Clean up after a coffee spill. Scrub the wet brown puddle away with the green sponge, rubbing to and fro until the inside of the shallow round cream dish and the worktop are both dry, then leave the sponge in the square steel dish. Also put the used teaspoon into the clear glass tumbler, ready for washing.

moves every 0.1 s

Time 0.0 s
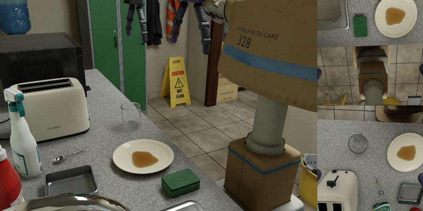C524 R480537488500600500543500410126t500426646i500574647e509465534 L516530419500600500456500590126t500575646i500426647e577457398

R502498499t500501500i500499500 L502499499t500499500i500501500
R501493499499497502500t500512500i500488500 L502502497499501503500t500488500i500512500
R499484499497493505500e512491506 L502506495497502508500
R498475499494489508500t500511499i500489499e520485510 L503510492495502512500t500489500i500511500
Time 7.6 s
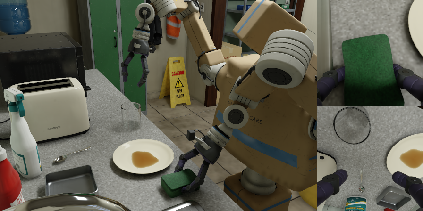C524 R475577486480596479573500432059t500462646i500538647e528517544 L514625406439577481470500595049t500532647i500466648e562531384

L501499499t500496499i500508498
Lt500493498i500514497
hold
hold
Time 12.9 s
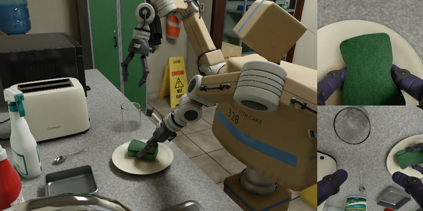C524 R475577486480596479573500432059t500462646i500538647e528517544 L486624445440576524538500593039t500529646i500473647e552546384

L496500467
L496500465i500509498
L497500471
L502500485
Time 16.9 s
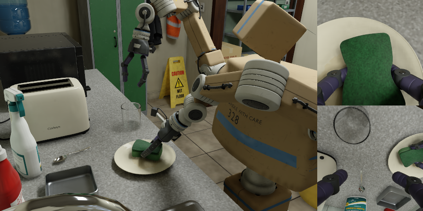C524 R475577486480596479573500432059t500462646i500538647e528517544 L490623446440576524538500593038t500528646i500473647e553545384

L489477489501499502500
L479479479501498502500
L471486471501497502500
L465492466501497503500
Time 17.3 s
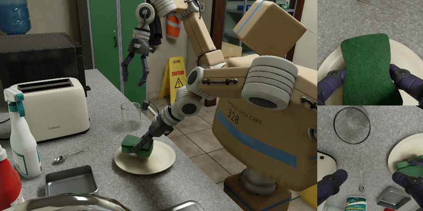C524 R475577486480596479573500432059t500462646i500538647e528517544 L480615438438575524535500594039t500528646i500473647e555543379

L464495465501497504500
L464494465501497504500
L465494466501497504500
L465495465501497504500
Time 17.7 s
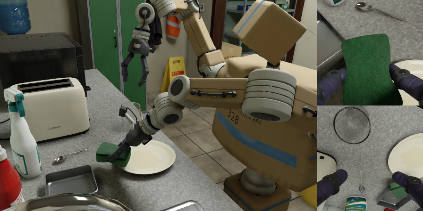C524 R475577486480596479573500432059t500462646i500538647e528517544 L464614423434571522531500595039t500528646i500473647e553548375

L464495465501497504500
L465495466501497503500
L467495468501497503500
L470495471501498504500
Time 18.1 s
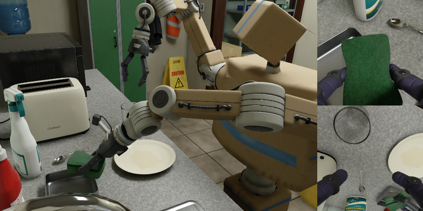C524 R475577486480596479573500432059t500462646i500538647e528517544 L447612408430569520527499596039t500528646i500473647e550555376

L479498479500498504500
L487501485500498503500
L495500493
hold
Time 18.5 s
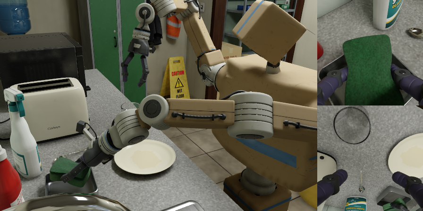C524 R475577486480596479573500432059t500462646i500538647e528517544 L439612401428566519526500597039t500528646i500473647e547561380

L502499500500499501500
hold
hold
L502505498
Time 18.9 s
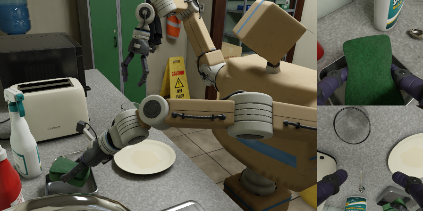C524 R475577486480596479573500432059t500462646i500538647e528517544 L439612401427566519525500597039t500528646i500473647e547561380

L502512497
L502516498
L503515499
L503514500
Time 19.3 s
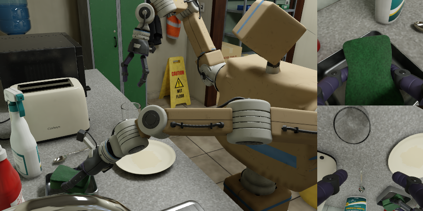C524 R475577486480596479573500432059t500462646i500538647e528517544 L439619400427566519525500597039t500528646i500473647e547565379

L503511500
L502506500t500500499i500504499
Lt500509500i500492500
Lt500514500i500485500
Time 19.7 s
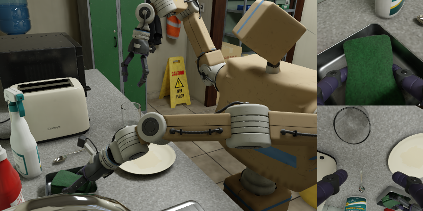C524 R475577486480596479573500432059t500462646i500538647e528517544 L439623400427566519525500597046t500533646i500470647e546567379

Lt500512500i500485499
Lt500509500i500488499
Lt500504500i500494500
Lt500501500i500499500
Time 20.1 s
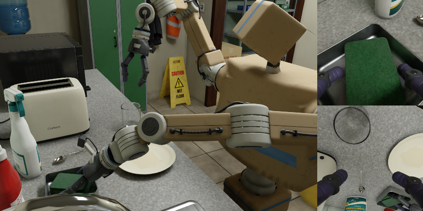C524 R475577486480596479573500432059t500462646i500538647e528517544 L439623401427566519525500597074t500545646i500455646e546567379

Lt500499500
hold
Lt500499500
hold
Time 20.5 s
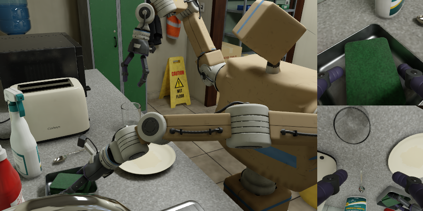C524 R475577486480596479573500432059t500462646i500538647e528517544 L439622401427566519525500597072t500545646i500456646e546567379

hold
R495504493499500502500t500512500i500488500e488505498 L503493499t500502500i500498500
R487511487497500503500e477511498 L504487499
R479517480495500504500t500512500i500488500e469517496 L505482499
